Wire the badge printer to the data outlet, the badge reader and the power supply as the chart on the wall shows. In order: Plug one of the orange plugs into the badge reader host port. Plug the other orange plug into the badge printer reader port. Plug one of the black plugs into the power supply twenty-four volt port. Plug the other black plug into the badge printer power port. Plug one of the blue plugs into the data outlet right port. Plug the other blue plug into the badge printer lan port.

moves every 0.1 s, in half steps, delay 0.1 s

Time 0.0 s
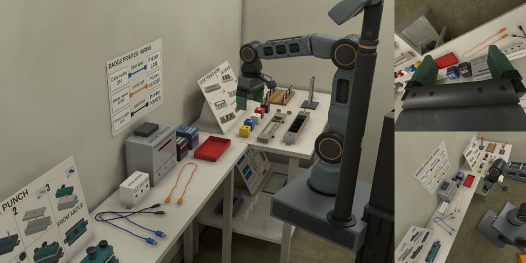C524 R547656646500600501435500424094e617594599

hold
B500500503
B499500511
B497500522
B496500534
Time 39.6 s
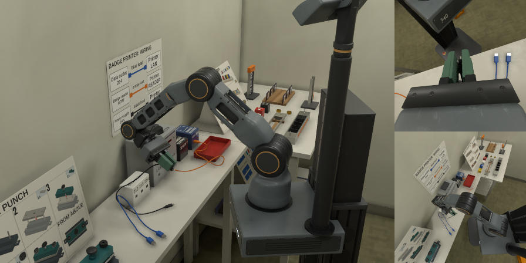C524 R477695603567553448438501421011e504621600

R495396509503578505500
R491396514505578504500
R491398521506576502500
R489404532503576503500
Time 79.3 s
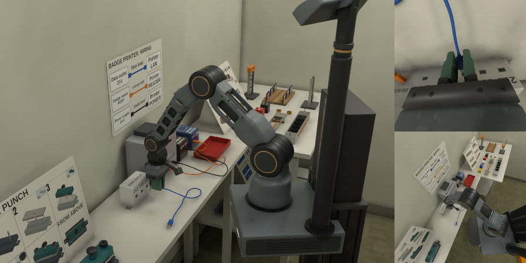C524 R461738633500600500460500408014e506622607

R487500507
R489500504
R490500502
R492500504
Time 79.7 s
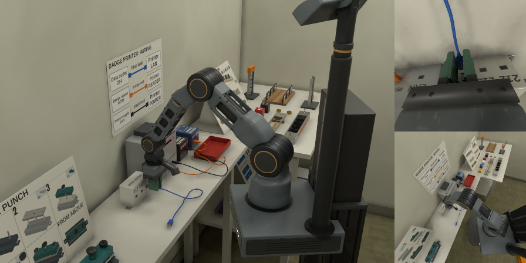C524 R458738635500600500460500408014e505624607

R492500504
hold
R495500503
hold
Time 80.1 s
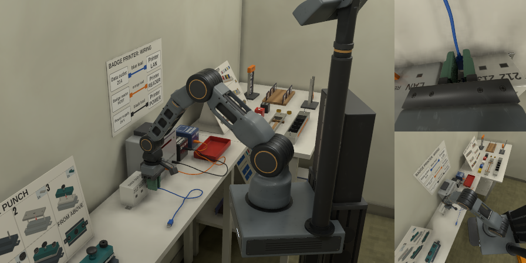C524 R457738635500600500460500408014e504624607

R496500502
hold
R496500502
R492500504
R489500504
R488500506
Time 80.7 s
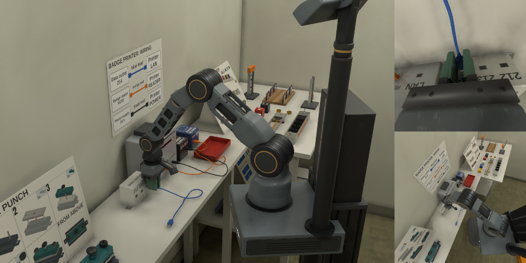C524 R456738635500600500460500408014e504625608

R485500506
R484500507
R481500508
hold
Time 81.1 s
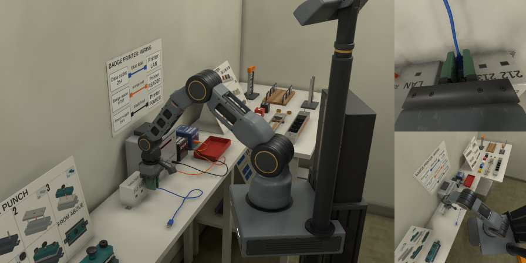C524 R455738636501600499460500408014e504626608

hold
R496500502
R503500500
R504500498
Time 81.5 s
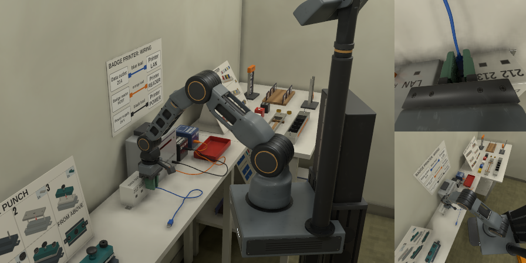C524 R455738636501600500460500408014e504626608

hold
hold
R501500498498500499520
R500500500
hold
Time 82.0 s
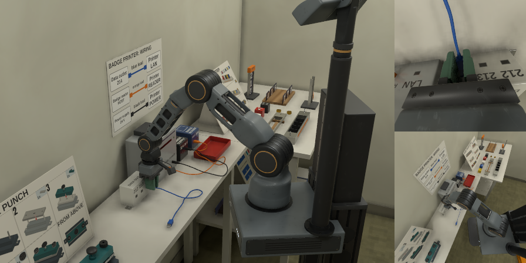C524 R455738636500600500460500408014e504625608

hold
hold
hold
hold
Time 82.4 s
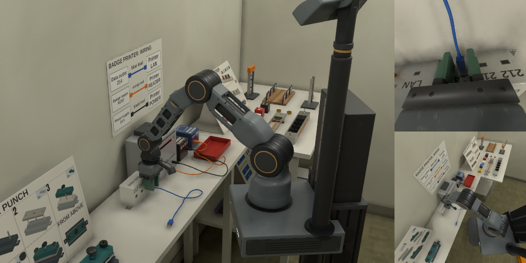C524 R455738636500600500460500408031e504626608

hold
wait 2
R501492498
R505482497
R511472493501502498500
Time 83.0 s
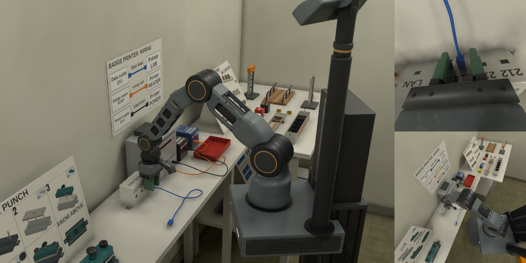C524 R455737636500600500460500408034e504625608

R516466487498508496500
R524466476493518489500
R533470465489526481500
R539484455485536475500
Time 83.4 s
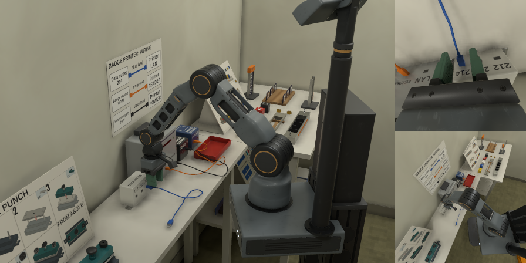C524 R459731632505600497452499412034e507620605

R541494446479544472500
R541502440473550470500
R542504436470552470500
R540504435466552472500
